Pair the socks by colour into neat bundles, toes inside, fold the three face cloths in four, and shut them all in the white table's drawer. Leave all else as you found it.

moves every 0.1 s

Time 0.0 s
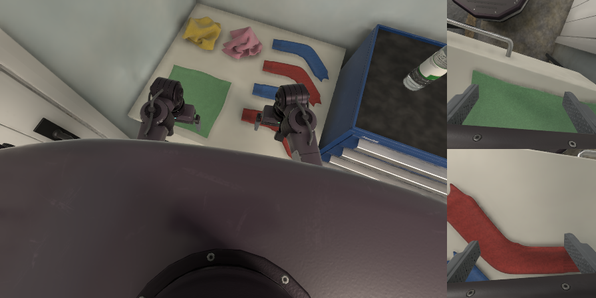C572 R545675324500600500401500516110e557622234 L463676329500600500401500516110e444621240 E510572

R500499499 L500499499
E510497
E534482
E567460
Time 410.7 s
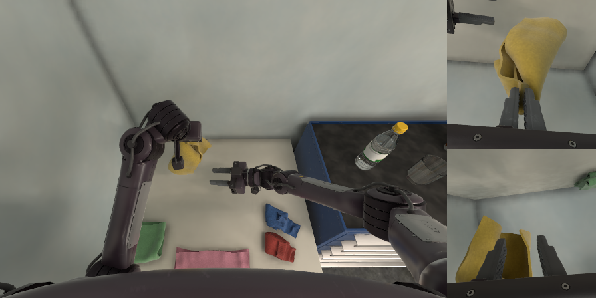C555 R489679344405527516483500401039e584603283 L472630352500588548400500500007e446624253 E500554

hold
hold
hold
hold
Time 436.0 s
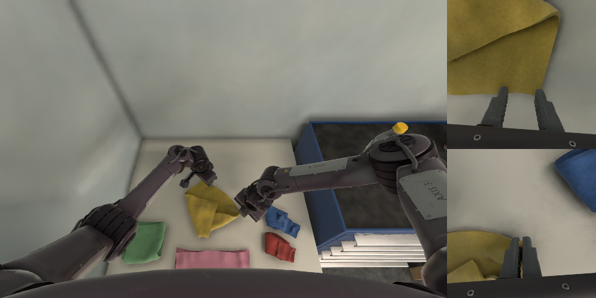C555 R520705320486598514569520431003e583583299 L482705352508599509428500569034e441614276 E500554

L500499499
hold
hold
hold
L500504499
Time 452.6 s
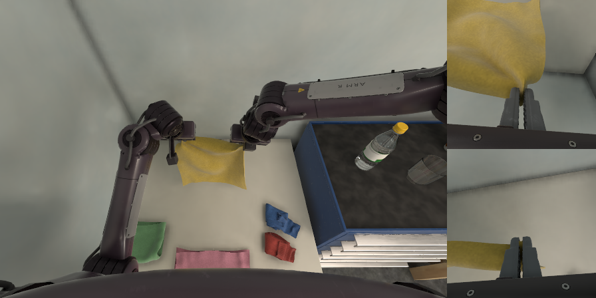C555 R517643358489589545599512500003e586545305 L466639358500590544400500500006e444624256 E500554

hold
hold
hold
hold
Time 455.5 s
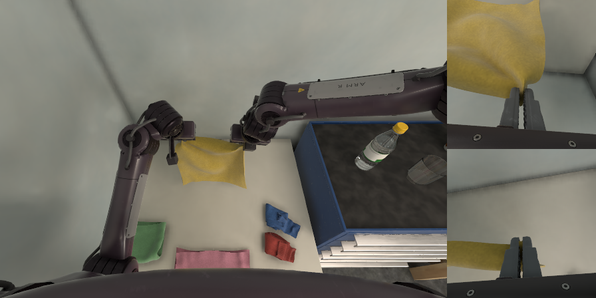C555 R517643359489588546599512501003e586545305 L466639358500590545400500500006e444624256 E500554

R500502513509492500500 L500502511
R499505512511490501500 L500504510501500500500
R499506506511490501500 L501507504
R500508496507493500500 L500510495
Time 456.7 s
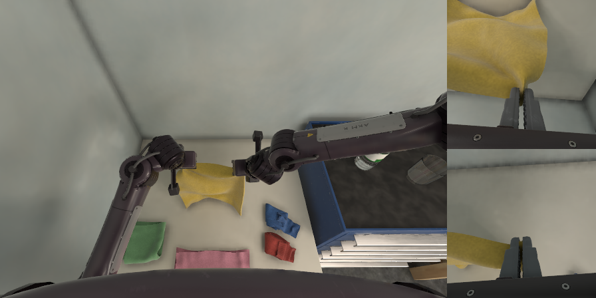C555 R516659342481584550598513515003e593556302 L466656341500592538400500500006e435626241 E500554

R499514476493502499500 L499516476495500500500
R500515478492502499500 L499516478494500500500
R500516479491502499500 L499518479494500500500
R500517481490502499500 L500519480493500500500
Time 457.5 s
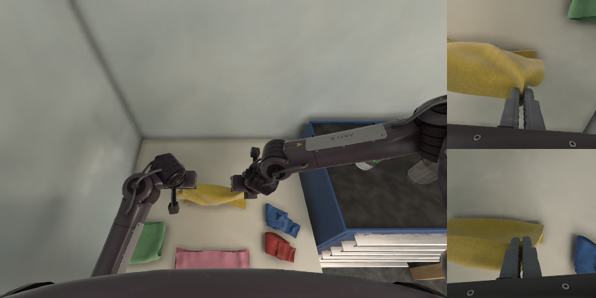C555 R516670330485593534599513508003e590562303 L466668328500597525400500500005e438626232 E500554

hold
hold
hold
hold
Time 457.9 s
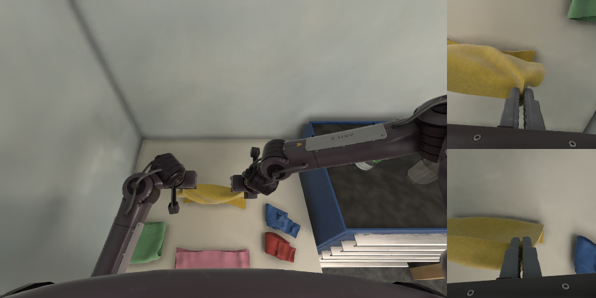C555 R516670330485593534599513508003e590562303 L466668328500597525400500500005e438626232 E500554

hold
hold
hold
hold
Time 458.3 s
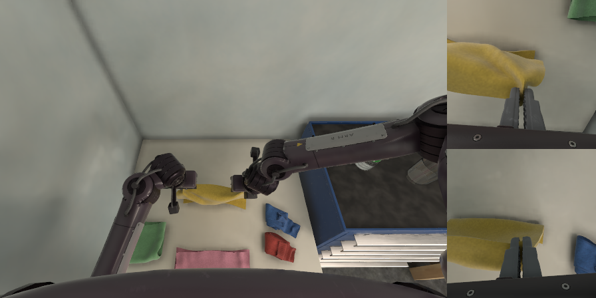C555 R516670330485593534599513508003e590562303 L466668328500597525400500500005e438626232 E500554

R500489502502500500500 L500489502502500500500
R500479506505499500500 L500479505504500500500
R500476508506499500500e503486500 L500475507505500500500e507501508
R499477508506499500500e502486500 L500476508505500500500e508502510
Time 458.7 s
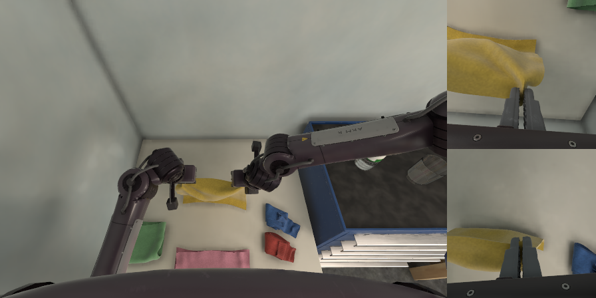C555 R516662333484590540599513510003e592558303 L467659331500595531400500500005e440626233 E500554

R499478509507499500500 L500476510505500500500
R500479510507499500500 L500477510504499500500
R500479511507499500500 L500478511504499500500
R500479512506498500500 L500478512505500500500
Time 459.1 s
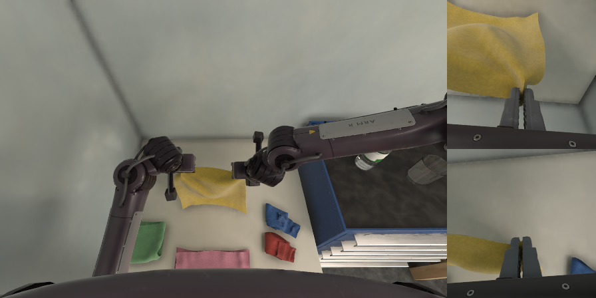C555 R516652338483586549598512513003e594554302 L467649336500593537400500500005e443627236 E500554

R499480513506498500500 L500478513505500500500
R500480514507498500500 L500478514505500500500
R500481515507498500500 L500480515505500500500
R499482514506498501500 L500481514504500500500
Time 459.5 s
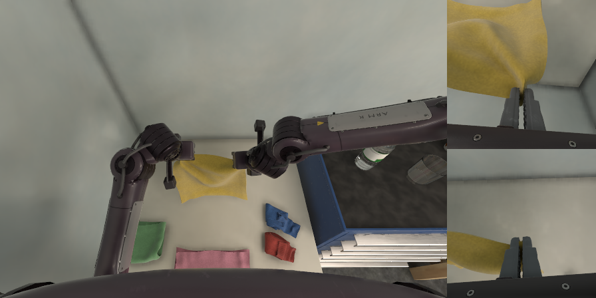C555 R516644344481581556598511517003e596550300 L467640343500590544400500500005e444626242 E500554

R500489508 L500488508
R500496502502500500500 L500496502501500500500
hold
hold
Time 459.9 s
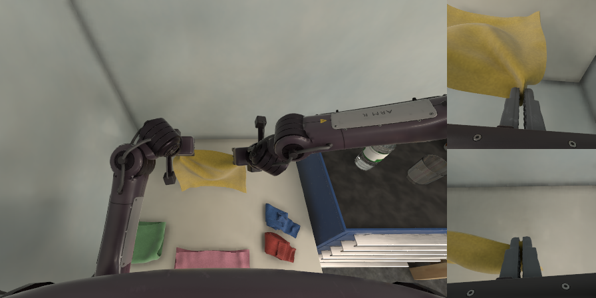C555 R516642346481579558598511518003e597549300 L467638344500590545400500500005e445626244 E500554

hold
hold
L500499499
hold
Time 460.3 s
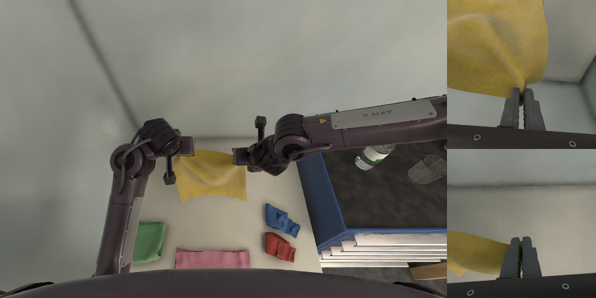C555 R516642346481579558598511518003e597549300 L467638344500590545400500500005e445626244 E500554

hold
hold
hold
hold
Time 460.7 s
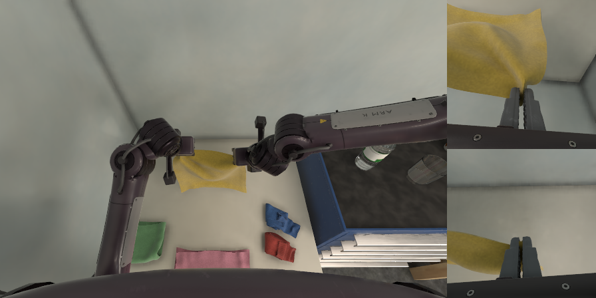C555 R516642346481579558598511518003e597549300 L467638345500589545400500500005e445626244 E500554

hold
hold
hold
hold
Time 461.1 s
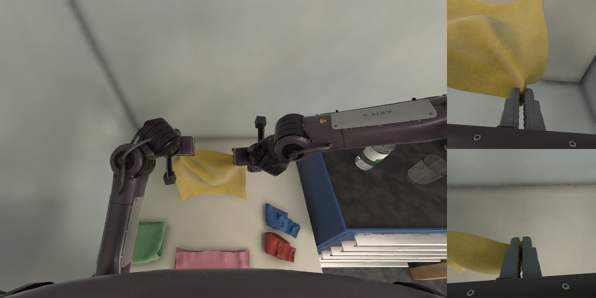C555 R516642346481579558598511518003e597549300 L467638344500589545400500500005e445626244 E500554

hold
hold
hold
hold
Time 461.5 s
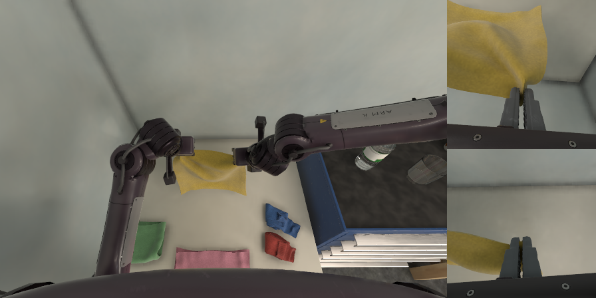C555 R516642346481579558598511518003e597549300 L467638344500589545400500500005e445626244 E500554

hold
hold
hold
hold
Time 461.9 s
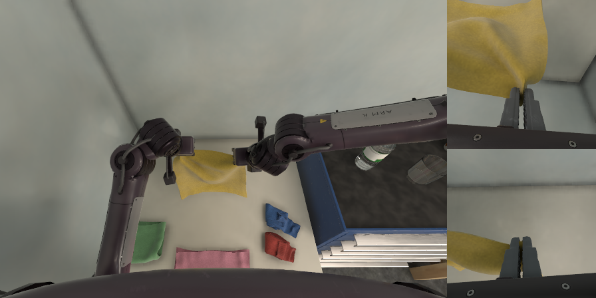C555 R516642346481579558598511518003e597549300 L467638344500589545400500500005e445626244 E500554

hold
hold
hold
hold
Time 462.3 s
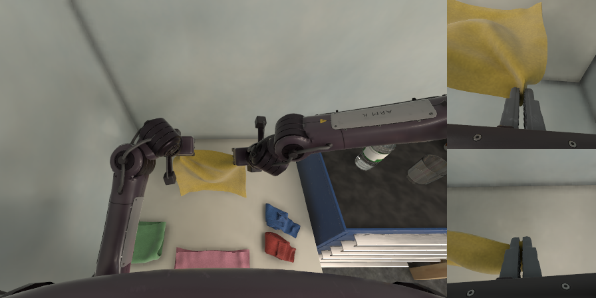C555 R516642346481579558598511518003e597549300 L467638344500589545400500500005e445626244 E500554

hold
hold
hold
hold
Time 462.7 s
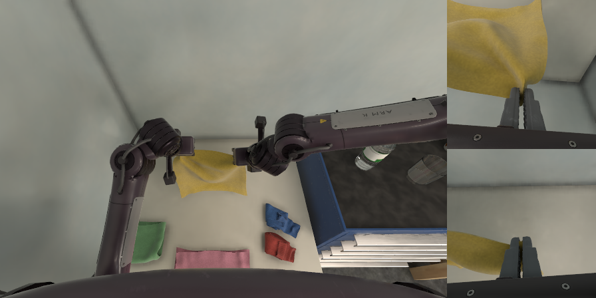C555 R516642346481579558598511518003e597549300 L467638344500589545400500500005e445626244 E500554

hold
hold
hold
hold
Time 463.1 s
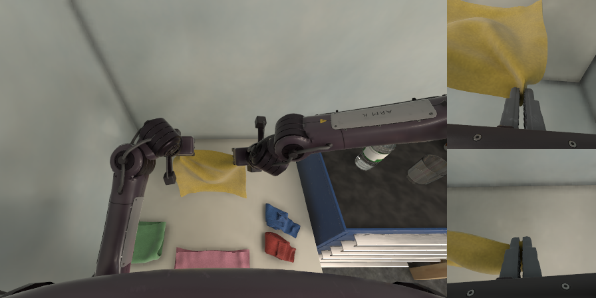C555 R516642346481579558598511518003e597549300 L467638344500589545400500500005e445626244 E500554

hold
hold
hold
hold
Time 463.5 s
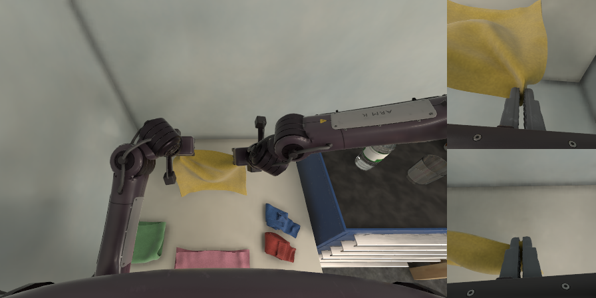C555 R516642346481579558598511518003e597549300 L467638344500589545400500500005e445626244 E500554

hold
hold
hold
hold
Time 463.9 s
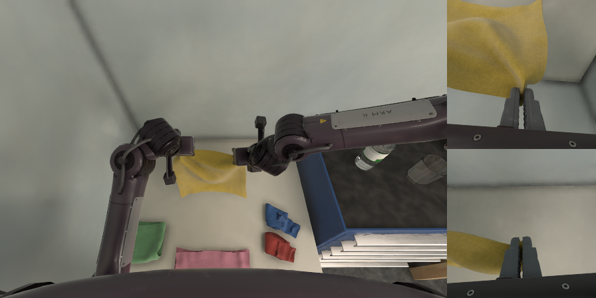C555 R516642346481579558598511518003e597549300 L467638344500589545400500500005e445626244 E500554

hold
R500497532e491495506 L500498533501500500500
R500496564 L500496564502500500500
R499497568499499500500 L499497567
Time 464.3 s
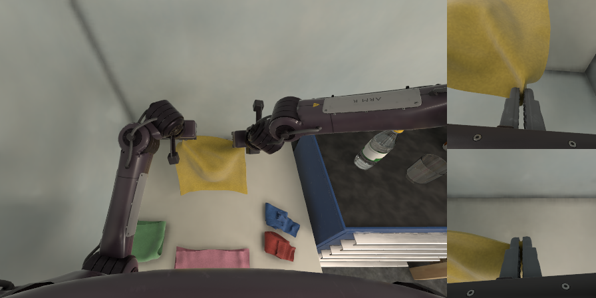C555 R516642364481579558598511518003e593548303 L467638363500589546400500500005e444624257 E500554

R499502545 L499502545
R500510491500500500500 L499510491499500500500
R500522437498500500500e510509496 L500522436497500500500
R501540402492501500500e508519495 L500541402492500500500
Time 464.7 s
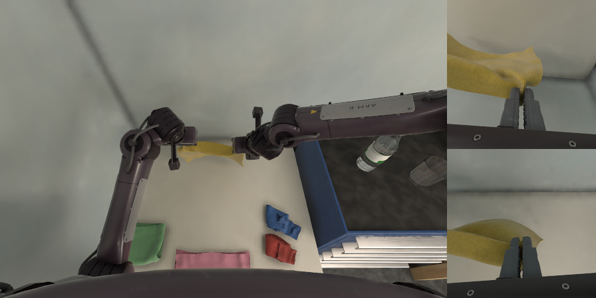C555 R516650352480582554598512517003e593550300 L467646350500591542400500500005e442624252 E500554

R501555395485502500500e501530498 L499558395487500500500
R500563417480503499500e490535502 L499567417484500500500
R499560445479504498500e482533504 L498566444484500501500
R499545471482504498500 L498550469487500500500
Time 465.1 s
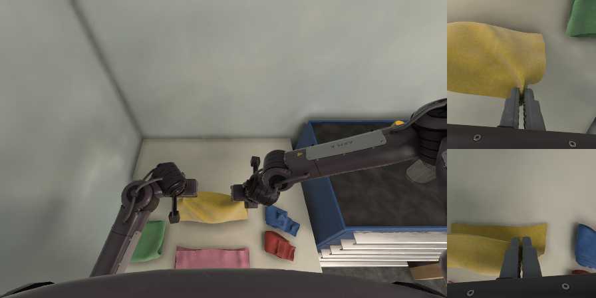C555 R516675322484594531599514508003e590564304 L467673321500598521400500501005e436626229 E500554

R499527485488502500500 L499530484491500500500
R500511491494501501500 L500513490495500500500
L501502493
hold
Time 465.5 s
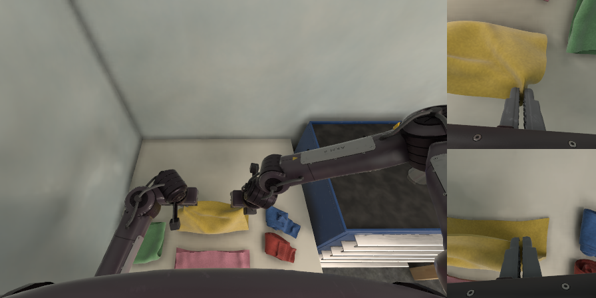C555 R516680318484596523599515506003e588568302 L467678317500599515400500500005e437626226 E500554

hold
hold
hold
hold
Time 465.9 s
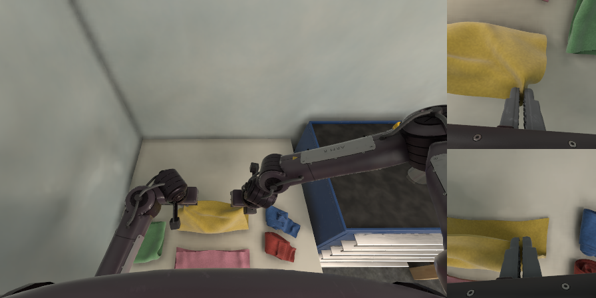C555 R516680318484596523599515506003e589568302 L467678317500599515400500500005e437626226 E500554

hold
hold
hold
hold
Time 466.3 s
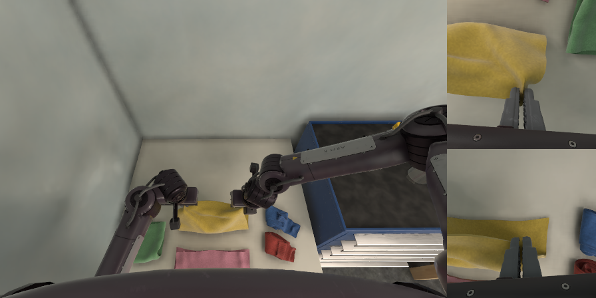C555 R516680318484596523599515506003e589568303 L467678317500599515400500500005e437626226 E500554

hold
hold
hold
hold
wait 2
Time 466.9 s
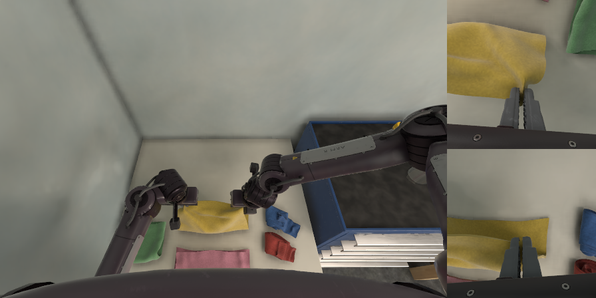C555 R516680318484596523599515506003e589568302 L467678317500599515400500500005e437626226 E500554

R501504492498500501500 L500505493499500500500
R501510485497500502500 L501511487498500500500
R501513483497500503500 L501513485497500500500
R501513485496501504500 L501513487497500500500
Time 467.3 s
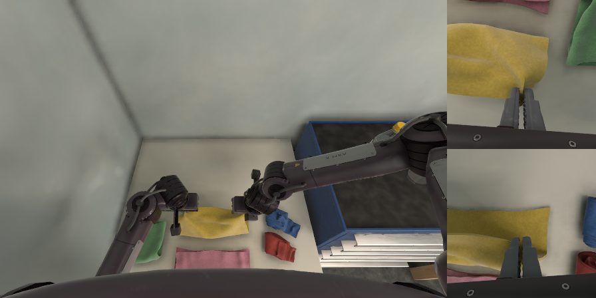C555 R517684313481596519598518505003e590570301 L467683312500599511400500500005e436625224 E500554

R502513489496501504500 L502515490498500500500
R502514491496500505500e508510492 L502516493498500500500
R502515493495500506500e511514488 L501517496
R502515495495500506500e509514489 L501517496499500500500
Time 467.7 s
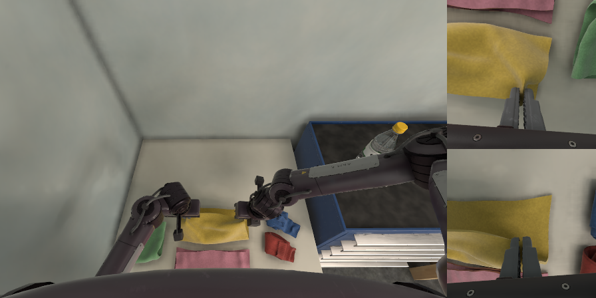C555 R518691310474596512597526503003e594575297 L468691310500600509400500500005e432625225 E500554

R502515497496500506500 L501517498499500500500
R502515500497500505500 L502516501
R502514503498500505500 L502514505
R501514507498501505500 L501514508
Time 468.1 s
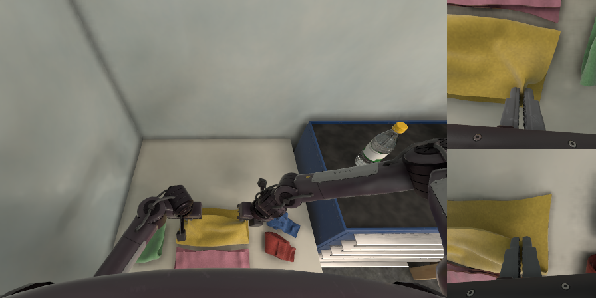C555 R518698311467594508594533501003e595579295 L469698311500600508400500500005e430625229 E500554

R501514510498501504500 L501513512
R500512512498500504500 L501512513
R500506508 L501507508
R500501502
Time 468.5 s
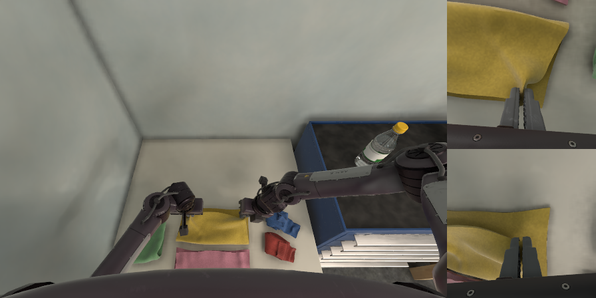C555 R519702314463593505593537500003e593582294 L469702315500600508400500500005e430625234 E500554

L500499499
hold
hold
hold
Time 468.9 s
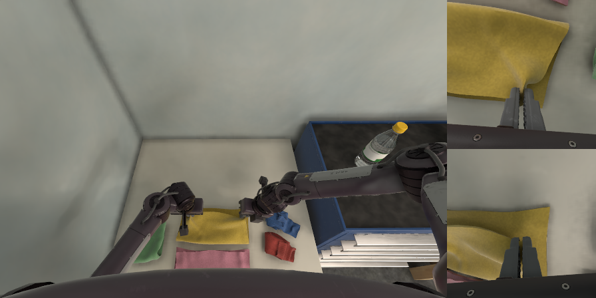C555 R519702315463593506593537500003e593582295 L469702316500600508400500500005e430625235 E500554

hold
L500499500
hold
hold
hold
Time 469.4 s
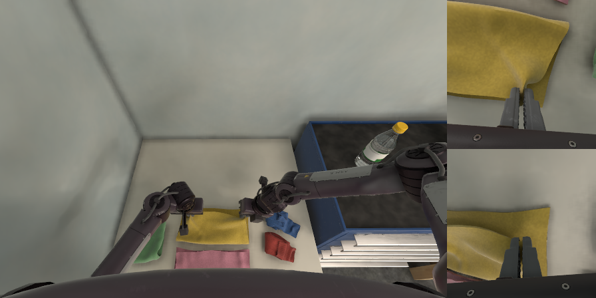C555 R519702315463593506593537500003e593582294 L469702316500600508400500500005e430625235 E500554

R500502504 L500502504500501500500
R500505510499500500500 L501504508e500500515
R500506511498500500500 L501506510500502500500e500500516
R500506511498500500500 L500507509
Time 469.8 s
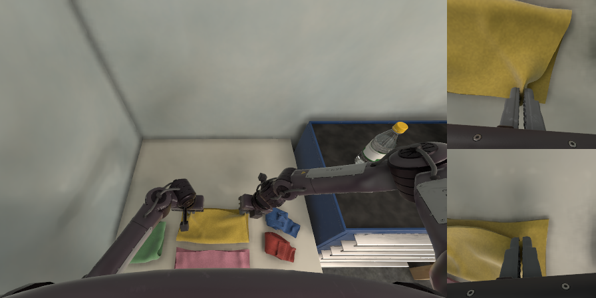C555 R519705319463593504593537499003e591583295 L469704320500600508400500503005e430625239 E500554

R500506509498500500500 L501507508500501500500
R501507508498500499500 L501507507500501500500
R501508507498499498500 L501509507499501500500
R501508506498499497500 L501509507499500500500
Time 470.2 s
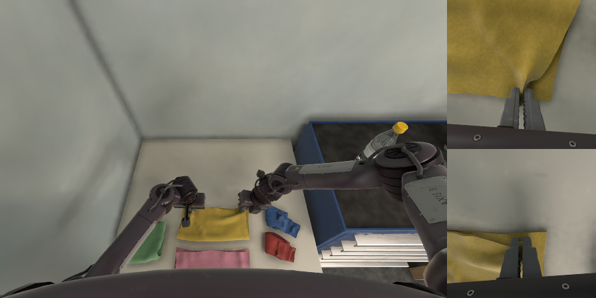C555 R519708323465594501594535499003e586585297 L470708323500600507400500504005e431625244 E500554

R500505503499500498500 L500505504
R500501501
L500499499500500500500
hold
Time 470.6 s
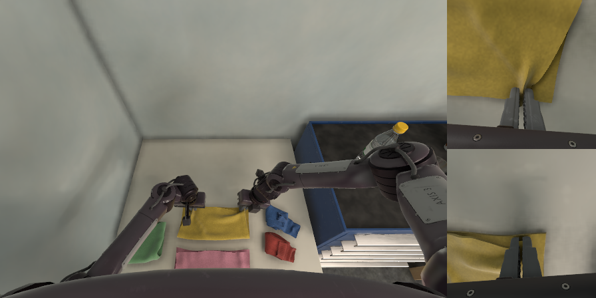C555 R519709324466594500594534499003e584586297 L470709324500600506400500504005e432625245 E500554

L500500499
L500501499
L500502499
hold
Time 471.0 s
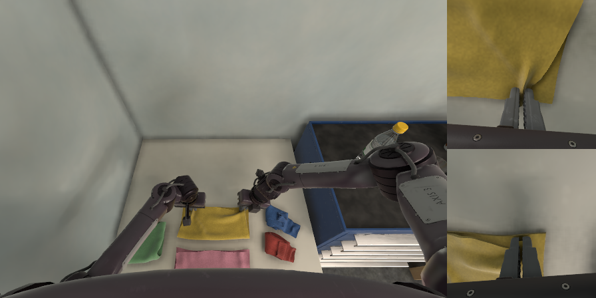C555 R519709324466594500594534499003e584586297 L470709324500600506400500504005e432625246 E500554

L499499499
hold
L500500499500500500507
L499500499
L498500499500500500511
